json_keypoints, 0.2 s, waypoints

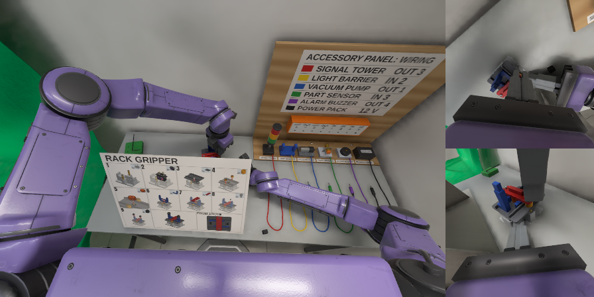R 454 15 871, 47 77 -42, 85 -52 0, 0. L 498 23 925, 0 0 -100, -69 -73 0, 5. Base. Head 1 58. Camera 119 2 1538, 54 1 -84, 3 -100 0
{"right": {"points": [396.8, -77.5, 921.1, 445.0, 20.5, 870.5, 462.1, 10.1, 870.5]}, "left": {"points": [497.9, 23.5, 1044.7, 488.9, 13.8, 924.7, 506.4, 32.4, 924.6]}, "base": [0.0, 0.0, 0.000], "head": [0.026, 1.004]}

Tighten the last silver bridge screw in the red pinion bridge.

{"right": {"points": [396.7, -77.5, 918.2, 444.5, 20.2, 866.5, 461.9, 9.5, 866.6]}, "left": {"points": [492.7, 20.6, 1044.5, 482.4, 18.9, 924.6, 502.2, 21.9, 924.5]}}
